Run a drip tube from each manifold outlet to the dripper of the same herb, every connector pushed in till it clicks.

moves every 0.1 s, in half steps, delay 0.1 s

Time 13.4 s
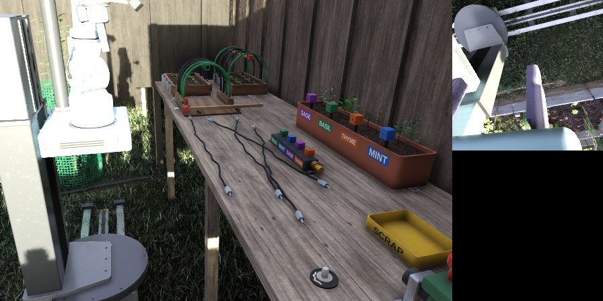C523 R435531467515599498529493404072e398459543

hold
B500496500
B500486500
B500473500
B500460500
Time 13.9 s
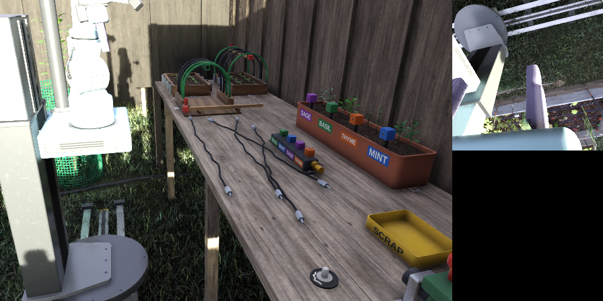C523 R436531464515599497529493404072e399459540

B500451499
B500444499
B500441500
B500441500
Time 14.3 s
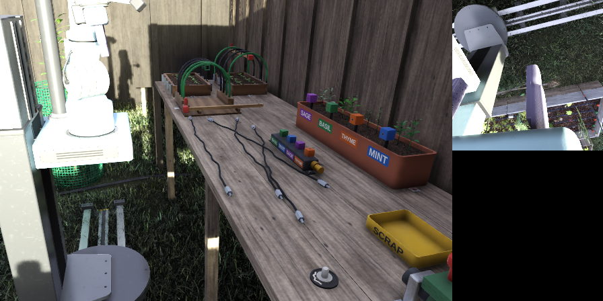C523 R443531442515599497528493404072e405459521

B500444500
B500451499
B500460499
B500472500
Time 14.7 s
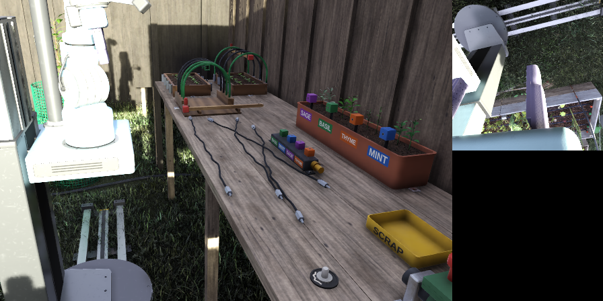C523 R450531417515599498528493404072e413459493

B500486500
hold
hold
R519514512498494500460 B500500500
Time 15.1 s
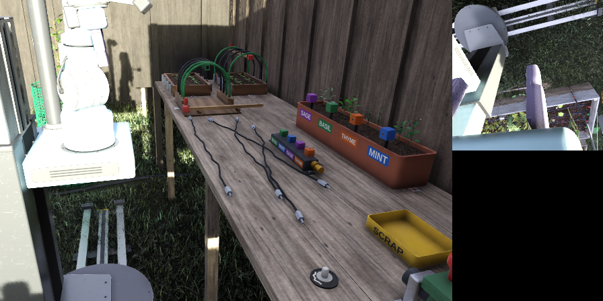C523 R451531414515599497528493404072e414459490

R544530520496486501460
R567546531488460503460
R575552538478432503469
R572550534473414507500
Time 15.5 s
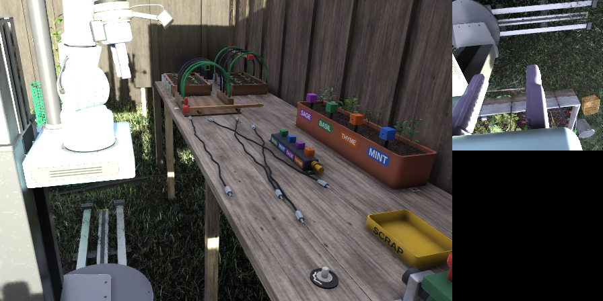C523 R462538419514599494549488414040e416460490

R564544528470406511500
R556538526468402514500
R552534527467398518500
R551534523468400522500
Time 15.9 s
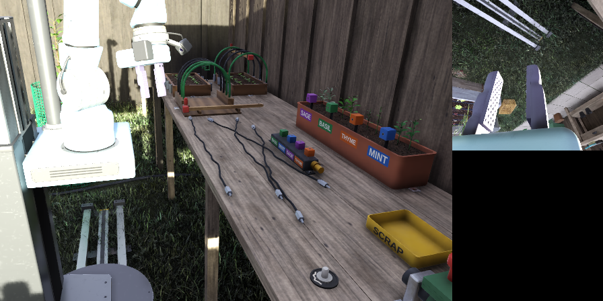C523 R475548425514597482594481472029e420460490

R552534520469402524500
R551534523468402528500
R551532523466402531500
R551534525469404534500
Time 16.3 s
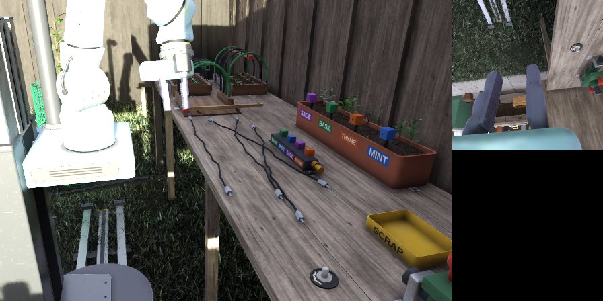C523 R488556431513594467583507555029e428462490

R551534523468406538500
R551534523469408540500
R551534523469410542500
R551534523468408547500
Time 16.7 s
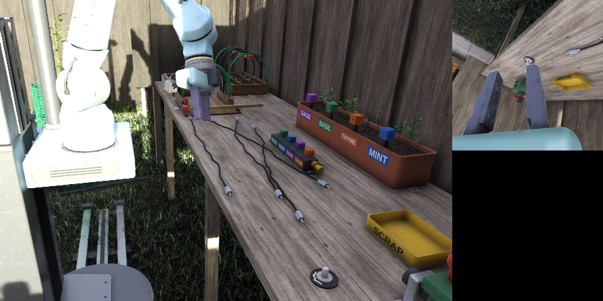C523 R499564435512589456520541589029e439465491

R551532523468412549500e552520504
R551534523467412551500
R551536523468414555500
R549536523468418557500
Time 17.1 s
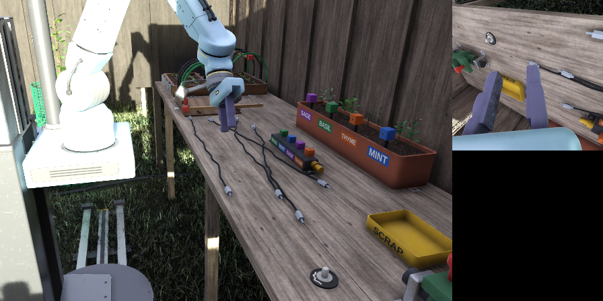C523 R509571440512583446454553571029e448468491

R551538523469418561500
R553542524470422563500
R558552527471426560500
R565566532474436556500
